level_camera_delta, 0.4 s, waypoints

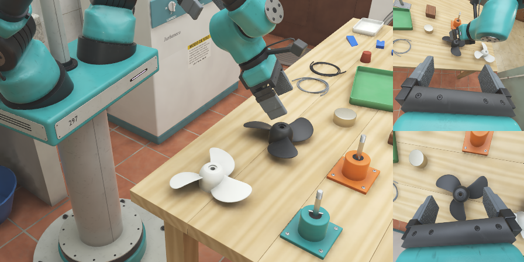R 179 494 821, 55 82 -16, -29 0 -96, 94. L 33 356 1012, 57 48 -66, -70 -13 -70, 94. Camera 608, 0 58 82, 100 1 0

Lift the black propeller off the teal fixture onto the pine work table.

R475463507500500500500 L500500500
